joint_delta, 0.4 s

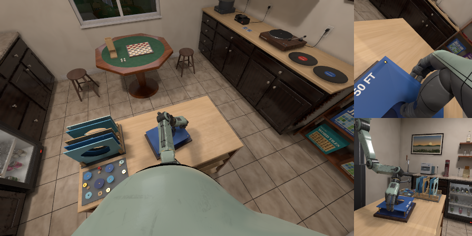R joints 0 20 69 -36 -76 70, 661 -112 76, -2 -3 -100, 41 -91 2, 63, tips 19 14 149, 30 97 150, 8 96 150, -14 52 67. Torso joints 801. Base. Camera 103 -11 972, 59 -9 -81, -15 -99 0

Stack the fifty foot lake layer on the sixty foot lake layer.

R502504485505507502485t503542490i498478497m499481496r500500500 B500500500
